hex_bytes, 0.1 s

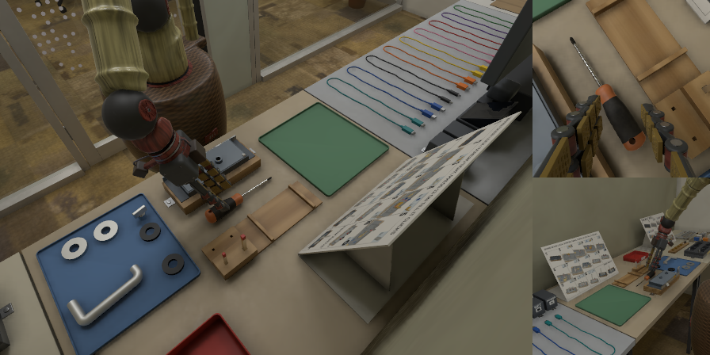R -112 585 429, 40 91 9, 19 1 -98, 47. Base. Camera 1479, -1 77 63, 100 1 0

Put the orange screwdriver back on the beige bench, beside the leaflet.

8027FF8057837C5974A56800800800
